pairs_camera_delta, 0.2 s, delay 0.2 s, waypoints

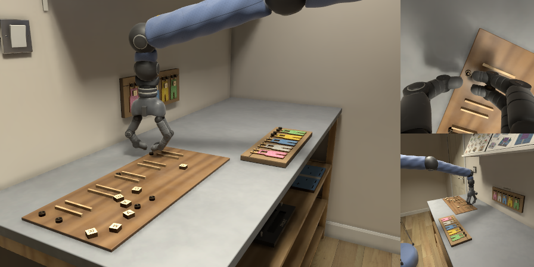R -167 51 1200, 0 96 28, 99 5 -15, 16, tips 0 -20 159, 15 18 160, -15 18 160. Base. Camera 418, 1 -96 -28

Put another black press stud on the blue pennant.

position x=+2 y=+10 z=+3 grip=+1 thumb thumb_x=+0 thumb_y=+0 thumb_z=+0 index index_x=+0 index_y=+0 index_z=+0 middle middle_x=+0 middle_y=+0 middle_z=+0 | base forward=+0 left=+0 turn_left=+0.0
